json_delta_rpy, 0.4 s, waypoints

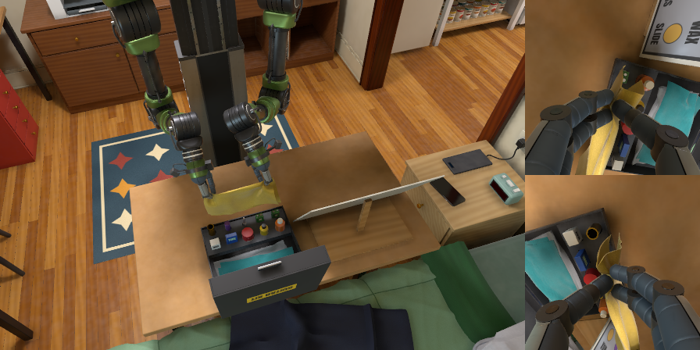R 463 -135 199, 9 15 -99, -98 17 -6, 0, tips 0 -9 147, 12 6 147, -12 5 147. L 467 49 199, 4 15 -99, 98 19 7, 0, tips 0 8 147, 12 -7 148, -12 -6 148. Base. Camera 1240 -145 1198, -62 15 -77, 28 96 -4

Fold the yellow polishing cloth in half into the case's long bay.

{"right": {"position": {"x": 59.0, "y": -10.5, "z": 10.6}, "rotation": {"roll": 1.5, "pitch": -0.5, "yaw": -1.0}, "thumb": {"thumb_x": 0.0, "thumb_y": 15.8, "thumb_z": -7.2}, "index": {"index_x": 0.0, "index_y": -11.3, "index_z": -5.2}, "middle": {"middle_x": 0.0, "middle_y": -11.2, "middle_z": -5.3}}, "left": {"position": {"x": 54.5, "y": -10.0, "z": 10.3}, "rotation": {"roll": 1.1, "pitch": -0.2, "yaw": 0.0}, "thumb": {"thumb_x": 0.0, "thumb_y": -15.2, "thumb_z": -6.8}, "index": {"index_x": 0.0, "index_y": 12.5, "index_z": -5.1}, "middle": {"middle_x": 0.0, "middle_y": 12.0, "middle_z": -5.4}}, "base": {"forward": 0.0, "left": 0.2, "turn_left": 0.0}}
